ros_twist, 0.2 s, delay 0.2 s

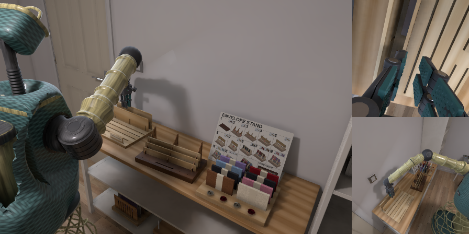R 913 75 959, -1 0 -100, -96 29 1, 22. Base. Camera -594 -806 1744, 84 28 -45, 33 -94 3

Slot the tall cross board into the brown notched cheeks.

twist: {linear: {x: 0.008, y: 0.012, z: -0.040}, angular: {x: 0.00, y: 0.00, z: 0.00}}
gripper: {position: 0.022}
cmd_vel: {linear: {x: 0.000, y: 0.000}, angular: {z: 0.00}}
